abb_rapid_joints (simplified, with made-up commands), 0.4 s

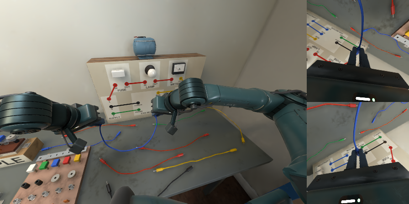R joints 84 52 -74 135 -118 78 -90, 431 -112 201, 58 28 -77, 0 94 34, 10. L joints 116 52 -108 135 67 -60 99, 433 113 203, 58 -29 -77, 0 94 -35, 10. Torso joints 327. Base. Head -14 35. Camera 115 -21 492, 79 -20 -57, -24 -97 0
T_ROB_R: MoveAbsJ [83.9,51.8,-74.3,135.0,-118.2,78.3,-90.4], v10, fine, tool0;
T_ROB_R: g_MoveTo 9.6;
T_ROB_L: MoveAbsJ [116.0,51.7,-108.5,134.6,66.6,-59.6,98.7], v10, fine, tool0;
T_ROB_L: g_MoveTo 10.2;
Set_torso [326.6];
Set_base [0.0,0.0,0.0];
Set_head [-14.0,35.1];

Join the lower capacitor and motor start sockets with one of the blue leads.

T_ROB_R: MoveAbsJ [83.6,52.5,-74.7,134.2,-118.2,78.0,-92.1], v30, fine, tool0;
T_ROB_R: g_MoveTo 0.0;
T_ROB_L: MoveAbsJ [114.4,49.5,-108.2,133.4,65.2,-59.0,100.6], v30, fine, tool0;
T_ROB_L: g_MoveTo 0.0;
Set_base [0.0,0.2,0.0];
Set_head [-14.1,35.0];
